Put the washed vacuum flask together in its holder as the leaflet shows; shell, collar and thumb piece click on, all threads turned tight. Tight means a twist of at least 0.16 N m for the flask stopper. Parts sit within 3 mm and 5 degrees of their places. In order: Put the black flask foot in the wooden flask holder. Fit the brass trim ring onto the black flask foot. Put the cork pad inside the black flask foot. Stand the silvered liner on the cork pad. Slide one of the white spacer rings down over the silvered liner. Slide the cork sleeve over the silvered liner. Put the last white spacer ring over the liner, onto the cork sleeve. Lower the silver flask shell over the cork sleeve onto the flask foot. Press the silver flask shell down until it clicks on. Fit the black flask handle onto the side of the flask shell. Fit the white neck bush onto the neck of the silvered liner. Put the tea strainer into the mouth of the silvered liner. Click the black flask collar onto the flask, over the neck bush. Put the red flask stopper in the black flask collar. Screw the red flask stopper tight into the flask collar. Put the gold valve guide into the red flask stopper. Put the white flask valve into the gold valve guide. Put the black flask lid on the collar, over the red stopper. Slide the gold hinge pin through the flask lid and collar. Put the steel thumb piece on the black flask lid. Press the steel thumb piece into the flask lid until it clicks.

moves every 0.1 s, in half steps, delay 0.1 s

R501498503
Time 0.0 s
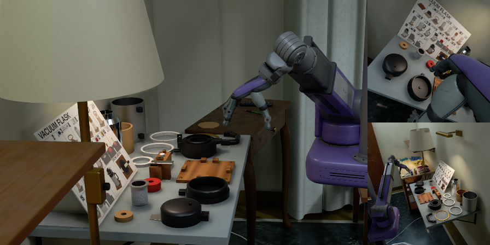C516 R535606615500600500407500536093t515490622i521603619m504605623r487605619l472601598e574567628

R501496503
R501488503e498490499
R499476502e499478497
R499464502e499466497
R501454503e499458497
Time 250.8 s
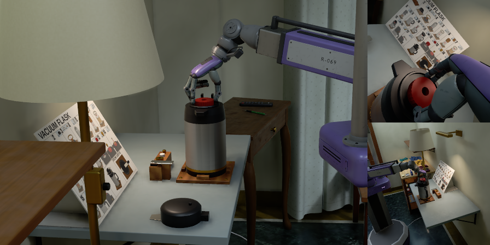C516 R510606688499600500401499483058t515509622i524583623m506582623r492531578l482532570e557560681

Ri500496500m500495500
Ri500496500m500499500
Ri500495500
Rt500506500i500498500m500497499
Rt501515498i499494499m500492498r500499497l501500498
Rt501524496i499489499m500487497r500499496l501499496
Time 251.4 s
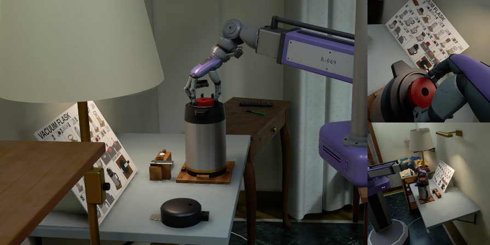C516 R510606688499600500401499483055t515509622i524579623m506579623r492531578l482532570e556560681

Rt502524496i499487499m500486497r500499496l502499496
R503500499500522500500t502525495i499484498m500483496r500499496l502499496
R503500499500560500500r500499496l502500496
R503500499500590500500i498485498m499484496r500499496l501499496
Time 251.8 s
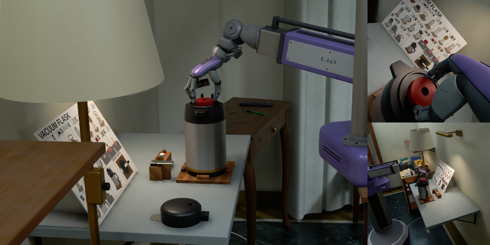C516 R510606688500600500400500494052t515511623i525578623m507578623r492530574l483531565e557560680

R503500499500602500500r500499496l501499496
R503502499502604501500r500499496l501500496
R503502499502602501500
R503500499502604501500r500499496
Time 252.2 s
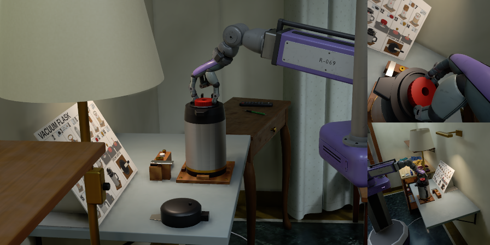C516 R510606688500600499420500560051t515511623i524578623m506578623r492529569l484530560e557560664

R503502499503602499500r500499496l500500498
R501502498501602498500
R500500500501604498500
R500500500501604498500
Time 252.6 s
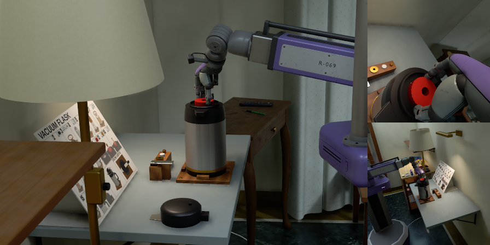C516 R510606688500600500480500598051t515511623i524578623m506578623r492528566l484530557e545560653

R503502499501602498500r500501498l500501500
R502500501501592498500
R500500500501570498500
R500500500501544498500t507525495r500501498
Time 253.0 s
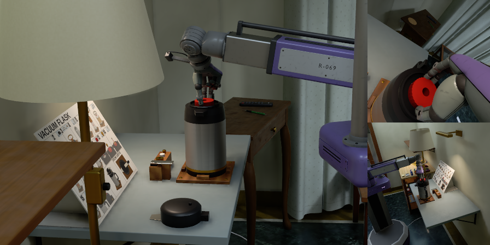C516 R510606688500600501545500589051t511512622i525577623m506578623r492528565l483531556e527559653

hold
R502500501498506499500t511525494
hold
hold
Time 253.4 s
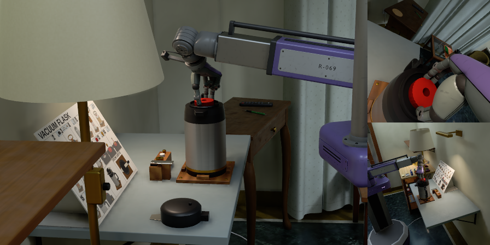C516 R510606688500600500556500583051t511512622i525577623m506579623r492529564l483531556e521559655

R500500500500514500500
R500500500502524501500t511525494
R502500501500520500500
R503500499500510500500
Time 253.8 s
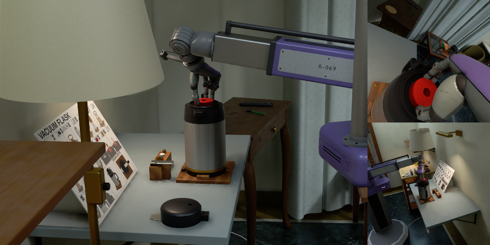C516 R510606689500600501563499578050t511513622i525577623m507579623r492529564l483531556e519559656

Rt512524494m498482495
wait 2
Rt507513498i498493499m499491498
Rt499500500i501500500m501500500r500500501
Rt500499500i500501500m500501500r500500501
Rt500499500r500500499
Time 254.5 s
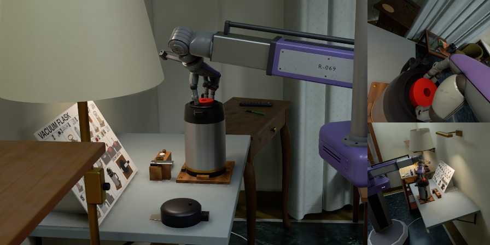C516 R510606689500600501564499577052t511512623i526578623m507581623r492529565l483531556e519559656

Rt500499500i499501500m500501500r500500499
Rt500499500
Rt500495500i500505500m500505500r500500501
R503498499t502492499i499511500m500507500r499500503l500500502
Rt503495500m499506500r499499506l499500509
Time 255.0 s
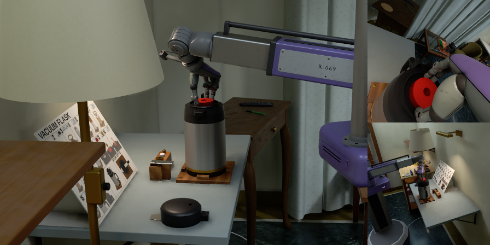C516 R510606689500600501565499576059t511509623i525581623m507584623r493529565l483531557e518559656

Rt504496500i498507500r499501509l499500506
Rt504495499i499508499m499504499l499501509
Rt505494500i499508499r500502505l500501505
R503492502t505494500i499509499m500504500r500502504l500501506
